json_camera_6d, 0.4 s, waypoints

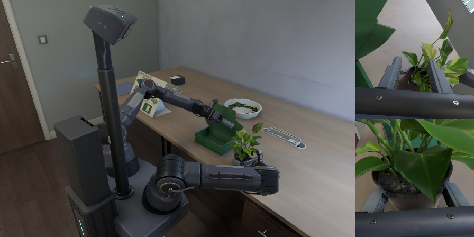R 354 229 1313, -42 -19 89, 90 -21 39, 73. L 308 41 1335, 87 49 -11, -4 -14 -99, 40. Base. Camera 848, 0 -89 -46
{"right": {"position": [0.354, 0.229, 1.313], "rotation": [-0.112, -0.960, -0.257, 0.898, -0.208, 0.387], "gripper": 0.073}, "left": {"position": [0.308, 0.041, 1.335], "rotation": [0.498, -0.861, 0.106, -0.039, -0.145, -0.989], "gripper": 0.040}, "base": [0.000, 0.000, 0.000]}

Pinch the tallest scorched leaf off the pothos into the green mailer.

{"right": {"position": [0.352, 0.231, 1.315], "rotation": [-0.110, -0.962, -0.249, 0.896, -0.205, 0.393], "gripper": 0.070}, "left": {"position": [0.352, 0.028, 1.285], "rotation": [0.421, -0.873, 0.245, -0.173, -0.342, -0.924], "gripper": 0.040}, "base": [0.000, 0.000, 0.000]}
